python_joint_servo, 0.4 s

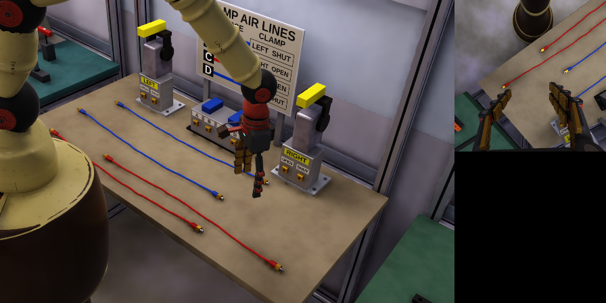R joints 41 14 37 91 1 37 -10, 442 -359 1081, 1 0 -100, 54 84 1, 88. Torso joints 409. Base. Camera -374 -882 1901, 64 47 -60, 63 -78 5
arm.servo_j([0.723, 0.250, 0.644, 1.595, 0.012, 0.642, -0.167])
arm.gripper.move(0.088)
torso.move(0.409)
base.move(0.000, 0.000, 0.000)

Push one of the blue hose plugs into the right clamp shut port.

arm.servo_j([0.608, 0.362, 0.646, 1.504, 0.033, 0.605, 0.218])
arm.gripper.move(0.032)
